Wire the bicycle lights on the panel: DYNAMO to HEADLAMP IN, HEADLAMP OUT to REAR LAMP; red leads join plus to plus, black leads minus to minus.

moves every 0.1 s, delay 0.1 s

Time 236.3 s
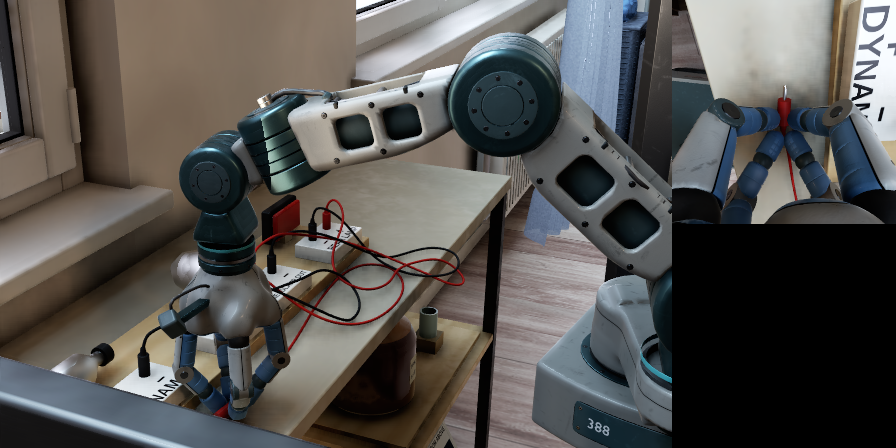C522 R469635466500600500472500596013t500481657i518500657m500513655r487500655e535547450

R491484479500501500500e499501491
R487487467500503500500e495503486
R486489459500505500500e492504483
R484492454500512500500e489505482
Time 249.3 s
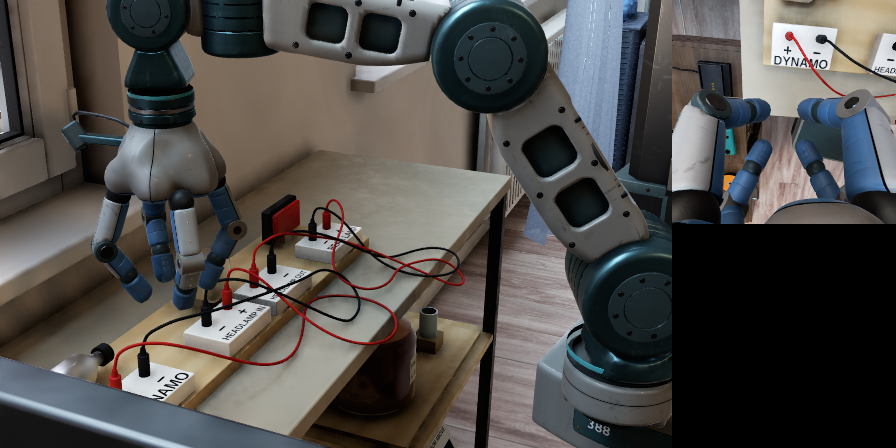C522 R458593450500600500590500543044t500469657i531500658m500531658r469500658e529537446

hold
hold
hold
hold
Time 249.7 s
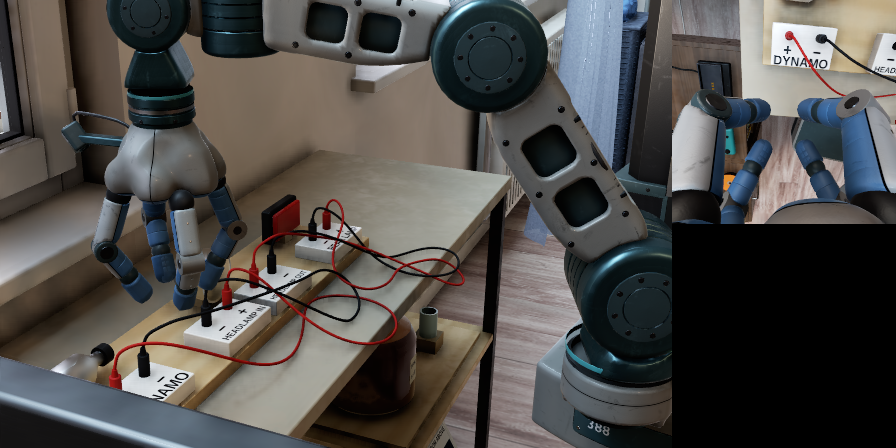C522 R458593450500600500590500543044t500469657i531500658m500531658r469500658e529536447

hold
hold
hold
hold
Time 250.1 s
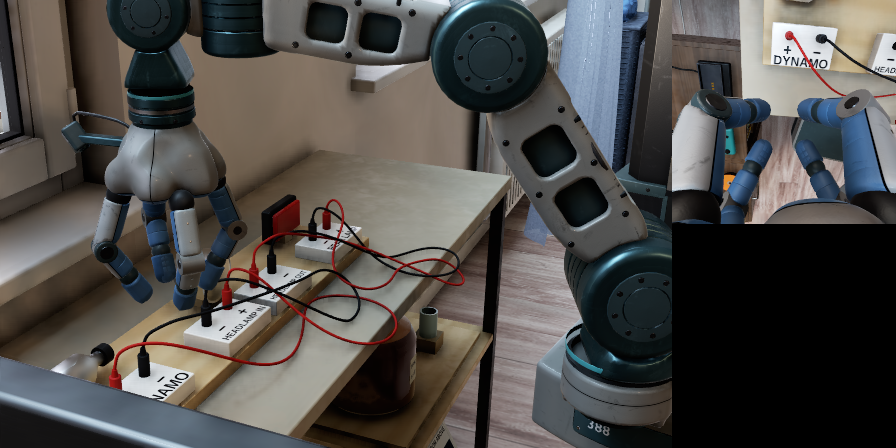C522 R458593450500600500590500543044t500469657i531500658m500531658r469500658e529536447

done
